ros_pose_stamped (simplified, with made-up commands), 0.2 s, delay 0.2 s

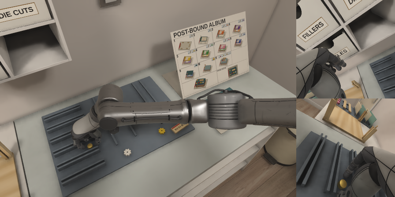R 680 86 805, 0 0 -100, 44 90 0, 19, tips 14 26 134, 17 75 136, 6 47 80, -11 44 71. L 673 252 1166, 0 0 -100, -100 0 0, 104, tips 9 10 133, 25 -112 135, 7 -113 135, -11 -113 131. Base. Camera 253 168 1473, 51 -44 -74, -65 -76 0
right_pose: {position: {x: 0.6799, y: 0.0859, z: 0.8052}, orientation: {x: 0.228, y: 0.974, z: -0.001, w: 0.002}}
right_gripper: {position: 0.0194}
right_thumb: {thumb_x: 0.0145, thumb_y: 0.0256, thumb_z: 0.1342}
right_index: {index_x: 0.0166, index_y: 0.0752, index_z: 0.1356}
right_middle: {middle_x: 0.0063, middle_y: 0.0474, middle_z: 0.0803}
right_ring: {ring_x: -0.0106, ring_y: 0.0438, ring_z: 0.0710}
left_pose: {position: {x: 0.6732, y: 0.2519, z: 1.1659}, orientation: {x: 0.707, y: -0.707, z: -0.001, w: 0.001}}
left_gripper: {position: 0.1037}
left_thumb: {thumb_x: 0.0088, thumb_y: 0.0099, thumb_z: 0.1331}
left_index: {index_x: 0.0249, index_y: -0.1125, index_z: 0.1348}
left_middle: {middle_x: 0.0065, middle_y: -0.1125, middle_z: 0.1353}
left_ring: {ring_x: -0.0113, ring_y: -0.1132, ring_z: 0.1313}
base: {forward: 0.0000, left: 0.0000, turn_left: 0.000}

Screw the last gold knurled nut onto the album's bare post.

right_pose: {position: {x: 0.6803, y: 0.0864, z: 0.8041}, orientation: {x: 0.228, y: 0.974, z: -0.001, w: 0.002}}
right_gripper: {position: 0.0119}
right_thumb: {thumb_x: 0.0155, thumb_y: 0.0308, thumb_z: 0.1342}
right_index: {index_x: 0.0165, index_y: 0.0693, index_z: 0.1356}
right_middle: {middle_x: 0.0067, middle_y: 0.0470, middle_z: 0.0800}
right_ring: {ring_x: -0.0106, ring_y: 0.0438, ring_z: 0.0711}
left_pose: {position: {x: 0.6732, y: 0.2518, z: 1.1659}, orientation: {x: 0.707, y: -0.707, z: -0.001, w: 0.000}}
